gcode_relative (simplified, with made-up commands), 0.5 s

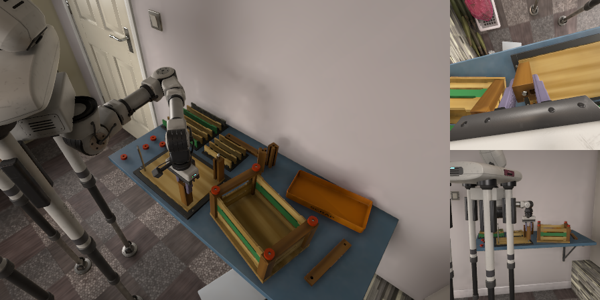R 506 -155 126, 0 0 -100, -49 87 0, 31. Base. Camera 446 -739 873, 24 67 -70, 94 -33 1

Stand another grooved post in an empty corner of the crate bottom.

G91 G1 X0.2 Y-0.3 Z-22.1 A0.0 B0.0 C0.0 S0.0
